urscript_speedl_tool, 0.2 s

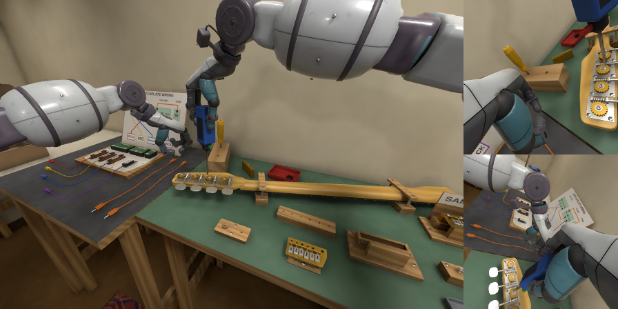R -77 139 508, 0 100 -1, -71 1 70, 36, tips 26 29 153, 30 85 154, 5 86 154. L -211 301 628, 1 100 1, -82 1 -57, 2, tips 24 -42 133, 27 -75 135, 9 -54 93. Base. Head -1 26. Camera 399, 0 44 90, 100 0 0

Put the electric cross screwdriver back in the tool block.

speedl(in_tool([-0.023, 0.015, -0.029, 0.00, 0.00, -0.13]), a=5) # right
rq_move(210) # right
set_thumb([0.000, 0.000, 0.000]) # right
set_index([0.000, 0.000, 0.000]) # right
set_middle([0.000, 0.000, 0.000]) # right
speedl(in_tool([0.000, 0.000, 0.000, 0.00, 0.00, 0.00]), a=5) # left
rq_move(251) # left
set_thumb([0.000, 0.000, 0.000]) # left
set_index([0.000, 0.000, 0.000]) # left
set_middle([0.000, 0.000, 0.000]) # left
set_base([0.000, 0.000, 0.00])
set_head([0.00, 0.00])
